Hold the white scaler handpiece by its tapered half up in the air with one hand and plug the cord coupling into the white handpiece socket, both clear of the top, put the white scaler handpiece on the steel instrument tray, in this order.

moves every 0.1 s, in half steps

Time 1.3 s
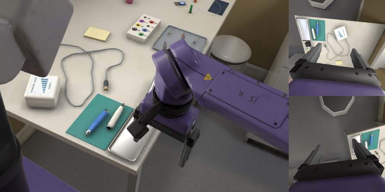C546 R520645351500600500414500552094e576582289 L446623430500600500415500552094e447561346

R500500500500500500494 L500500500500500500494
R493512523502498500500 L513520506498494500500
R483532559508496497493 L533552517494486501493e509512531
R472552593509496495500 L551582527492476501500e512522551
R465562613513494494494 L560600533490472502494e508526564
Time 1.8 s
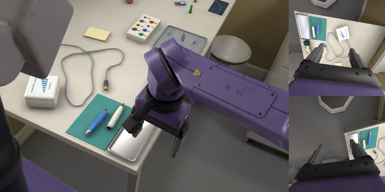C546 R518650360502600503414500550075e574582295 L451631432499600497411501545075e448563350

R463566619513494494500 L562606535490470503500e510532567
R463564617515494494494 L564604533490470502493e519540570
R463564617515494494500 L565602531492470501500
R463564617515494494493 L566602533492470501494
R463566619515494494500 L566604533492470501500
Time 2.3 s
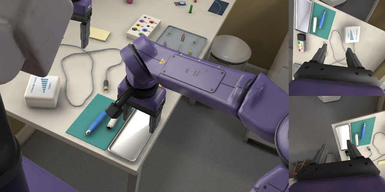C546 R510664384506599512412500547062e562588315 L464652439499599490403502525062e452571364

R463566619515494494494 L564604535490470502493
R463566619517494493500 L566604533490470502500
R463564619517492493494 L566604533490470502494
R463564619517492493500 L566604533492470501500
R463564619515492494496 L566604533492470501497
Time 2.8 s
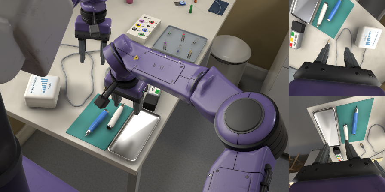C546 R503677408510597522409500542046e548599330 L477673446500598483400501504046e457588378

R466566608515494494500 L559602529492474501500
R471570591513496494500 L548598525494478501500
R479558562 L533578517496486501500
R489538534506498497500
L509518503
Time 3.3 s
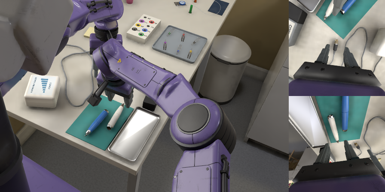C546 R498688422512595527408500540046e533613338 L485689450501598479400500492046e458606387

hold
hold
hold
R501524504500496500485 L501526508500502500485
R503548506500492500500 L502548514500506500500
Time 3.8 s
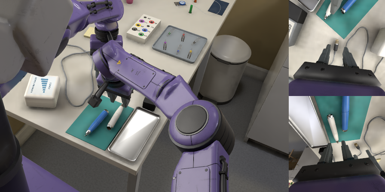C546 R498690423512595528408500539031e533614338 L486691450502598479400500492031e458607388

R503562506500492500500 L502562512
R501558504 L502558510
R500542502 L501542504
R500528498 L500528500
Le508512497
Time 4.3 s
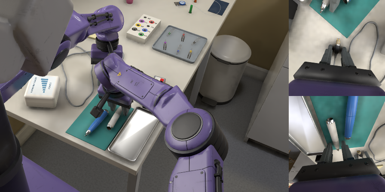C546 R499700423512595528407500536031e532620339 L486701452501598479400500494031e457616391

hold
R500502500
R500502500500500500469 L500504500500500500469
hold
hold
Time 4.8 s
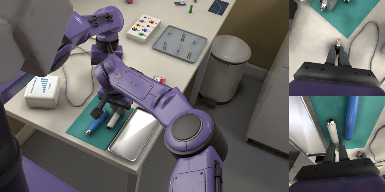C546 R499700423512595529407500536016e532621339 L486701452501598479400500494015e458616390

hold
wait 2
R500460502503500504500 L499460494500498498500
R499420504505504507500 L496418484495496497500
R497398509512510514500 L493386467491488491500
R493402509519516521500 L489382443484482486500
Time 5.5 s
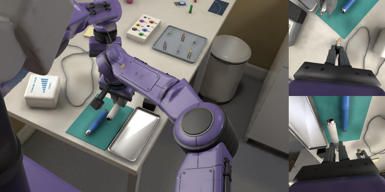C546 R498689424508594532408495539016e535615338 L485689449505597477400503491015e457607388

R492422513524522527500 L485394429479478481500
R491438520527524530500 L482408424477476479500
R493450519529524532500 L482418422477474479500
R493454519529524532500 L484422420475474480500e462414461
R493454517529524534500 L484424420474474478500e457420460
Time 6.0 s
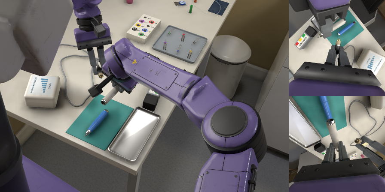C546 R497677428496587549420468550016e545610334 L482671434523591465405514472015e451586381

R493454517529524534500 L484424422474474478500
R493456519529524532500 L482426424476474477500
R494460517527522530500 L483430428477476479500
R496470513519516521500 L488448445483482484500
hold
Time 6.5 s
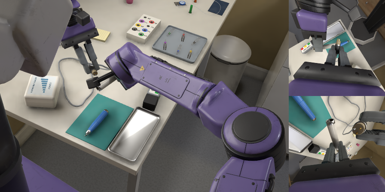C546 R496669431488575565436444553016e552609331 L479658420542581459413522455015e442572372

R500494502505504505500
hold
R500500500
hold
R512492498497504505500 L498508502497494494500
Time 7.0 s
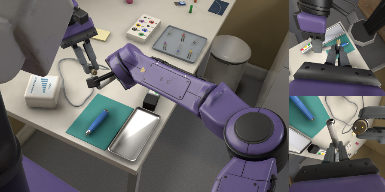C546 R496669431488574566438443553016e553609331 L479657419543580458414522454015e440571372

R538480496490512512500 L500526510496484486500
R558472495483520519500 L502542516495474479500
R562468497477524522500 L511552519494470477500
R551468500477526524500 L524552514494468475500e483522533
R539470504477528524500 L538552510494468473500e486524530
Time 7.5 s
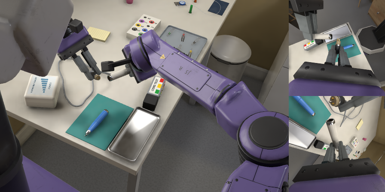C546 R506663431487580558454443568016e557608328 L481666422561571464427531439015e436574377

R525474506477528524500 L550550509494466473500
R516476510475528524500 L560548507494466473500
R504478514475528524500 L570546506496466472500
R496478515477528524500 L577546502496466472500
R494482513483522519500 L567538502497472478500
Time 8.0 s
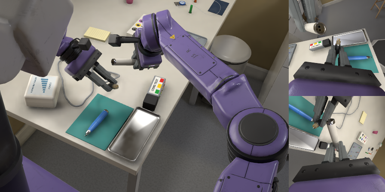C546 R508659433483586548478450584016e553608330 L494676423580556477450540423015e434580384

R495488509490514512500 L544524499496482486500
hold
hold
hold
hold
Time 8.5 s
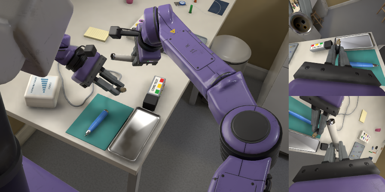C546 R508658434482587545483452586016e551609332 L498678423583552481456541420015e434583386

R508502487512510498500 L494492499494496513500e519484481
R516502473526520498500 L485486496488494526500e533470465
R522500460536526499500 L481478493482492539500
R523498454540528500500 L480474491480490543500
R521500452540528500500 L480474491479490546500
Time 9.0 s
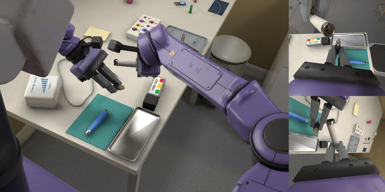C546 R511658428491577563494436577016e561605325 L495675422572566479454524415015e439578380

R518502457540528500500 L478476491479490546500
R516500459540528500500 L478474491479490546500
R516498459540530500500 L480474487479490546500
R516498459540530500500 L481472485479490546500e543496463
R516496461542530500500 L483472484476490544500e540500468
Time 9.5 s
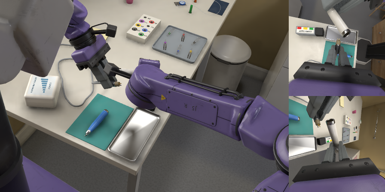C546 R515658420507556582507417556016e567600319 L491670420550582472457496410015e447574371

R514498461542530500500 L485472482476490544500
R513498464542530500500 L485470482476490544500
R511498464542530500500 L487470478479492546500e515502492
R511498464542530500500 L488470475479492546500e508502497
R509500464542530500500 L490468475479492546500e508506501
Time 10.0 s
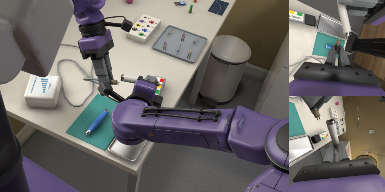C546 R517658412525530592516405527016e565600320 L488664416525589461468470410015e453574367

R507502465542530500500 L490468475476490544500e514510500
R505504467542530498500 L494466473476490544500e516514502
R505504467542530498500 L495464470476490544500
R503504467542532498500 L497464466479490546500
R501504469540530498500 L499464468478490544500
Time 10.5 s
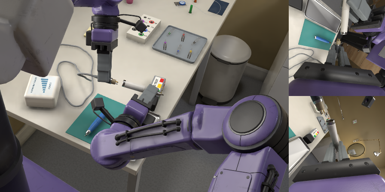C546 R519659405544503590517402495016e551599328 L487656410501586448487449415015e455576368

R499504478530522499500 L506476475484494531500
L514488484
R499500496506506499500 L519498491
L519502493
L514502496
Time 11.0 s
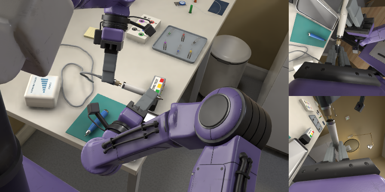C546 R518659403550494586516403484016e541599332 L490654407493582444494443418015e457579369

R500500500
hold
hold
hold
L504500497
L508502497500498502500
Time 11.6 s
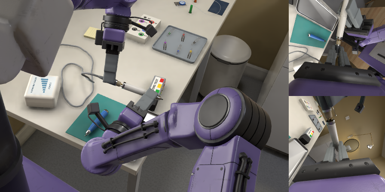C546 R518659403550494586516403484016e541599332 L490655407493582444494443418015e457579369

L512502496
L512502498
L512502498
L512502498
hold
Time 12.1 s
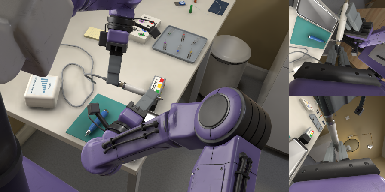C546 R519660403551494586516402485016e541599332 L493655407493582444496443418015e458580369

hold
L504500497500500498500
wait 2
R498498500
L506502497
L512502496
L516504496
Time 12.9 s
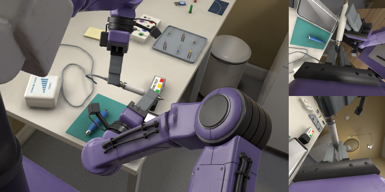C546 R519660403551494586516402484016e541599332 L493655407493582444495443418015e458580369

L519504495
L523504492
L525506492
L523504492
R486496502502496500500 L521504493
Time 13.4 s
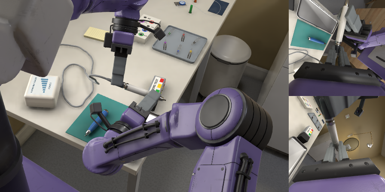C546 R520660403552495585516402484016e541599332 L496656406492582444495443418015e459581370

L517504493
hold
hold
hold
L503502495
L495500497
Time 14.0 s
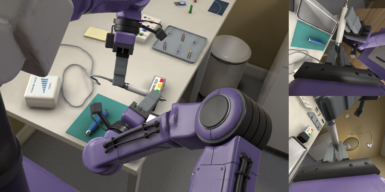C546 R520660403553495585516403484016e541599332 L496656406492582444495443418015e459582370

L488498500
L486498500
L488498502
L490498502
hold
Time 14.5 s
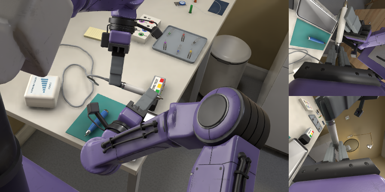C546 R518659403551494586516403484016e540599332 L494655406494582443495443418015e458580370

hold
hold
L500500500500500502510
L502498502500500502526
L503490506
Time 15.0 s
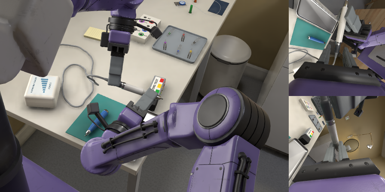C546 R518659403551494586516403484016e540599332 L494655406493582444495443418041e458580370

L502478514
L497456531
R500500500498502502500 L485438545
R500508498494508511500 L459436551e468498527
R499516496487516524500 L433442549e461488520
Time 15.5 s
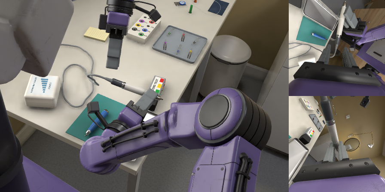C546 R518660403553497585518403485016e541600332 L491646414493582444495443418041e454581374

R499522492483522533500 L412452544e457482513
R498524490479526536500 L403458539
R497524490479526536500 L399462538
R497524490479526538500 L404464537
R495526491479526538500 L431474527
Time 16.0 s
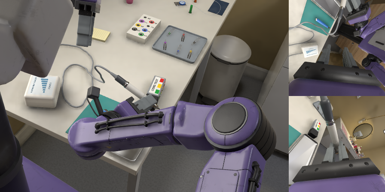C546 R518665401564523573540409493016e546605333 L471637422494582444496443418041e445577376

R495526491479526538500 L462484514
R495526491479526538500
R494526489481526537500
R494524489481526537500
R492524489481526537500
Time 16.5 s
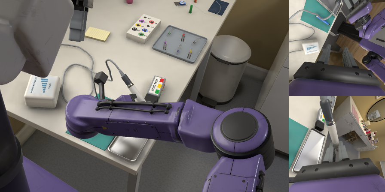C546 R517670399567549556562421496016e549612333 L468636423493582444495443418041e442576377

R490524489479524538500
R490524487479524538500
R490522487479526538500
R490522487479526538500
R488524488479526538500
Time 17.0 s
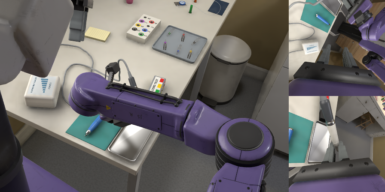C546 R515675397559573535579439493016e551618333 L468636423493582444495443418041e442576377

R488524488479526538500
R486524488481526537500
R486524490481526537500
R486524490481526537500
R486524490479526538500
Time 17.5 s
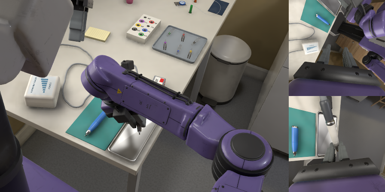C546 R512680395542590514590460484016e553626333 L468636423493582444495443418041e442576377

R486524488479526538500
R486524488479526538500
R484526488479526538500
R484528490479526538500
R484532490481526537500
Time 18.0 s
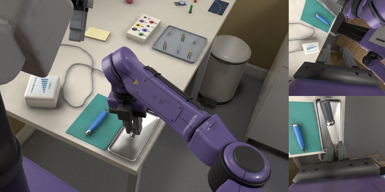C546 R509685393518598494594481472016e554634332 L468636423493582444495443418041e442576377

R485538492481526537500
R487552492481526535500
R489566494481524535500
R491566495486518526500
R495554497491512518500
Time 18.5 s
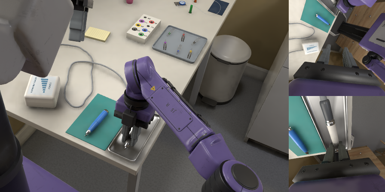C546 R506697391493598481591499458016e553645330 L468636423493582444495443418041e442576377

R498532498
hold
hold
hold
R500500500500500500510
R500500500500500500508
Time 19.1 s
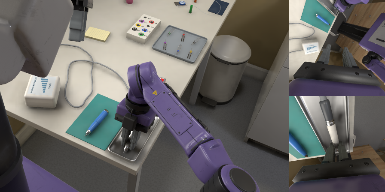C546 R506700391490598480590500456017e553648329 L468636423493582444495443418041e442576377

hold
hold
R500500500500500500512
R500498500
R500494500
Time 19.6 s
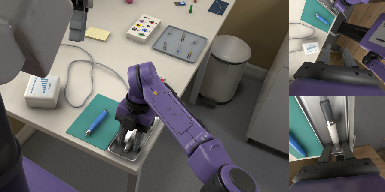C546 R506700391490598480590500456036e553648329 L468636423493582444495443418041e442576377

R500476498e500496502
R499456496
R494424489
R489398479
R482382472
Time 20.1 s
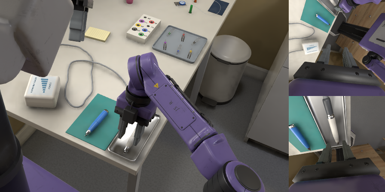C546 R505690390490598481590500456036e555644330 L468636423493582443495443418041e442576377

R481382468
R484412476
R492450485
hold
hold
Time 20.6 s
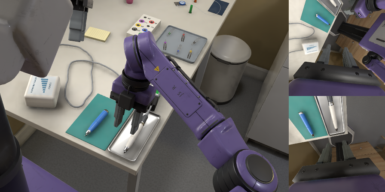C546 R503674386490598481590500456036e557636330 L468636423493582444495443418041e442576377

hold
hold
hold
hold
hold
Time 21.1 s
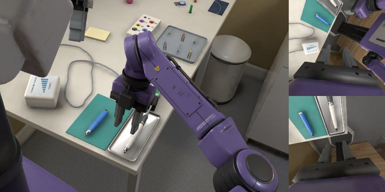C546 R503674386490598480590500456036e557636330 L468636423493582444495443418041e442576377

hold
hold
hold
hold
hold
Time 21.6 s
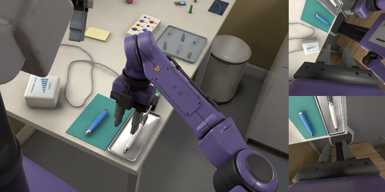C546 R503674386490598480590500456036e557636330 L468636423493582444495443418041e442576377

done
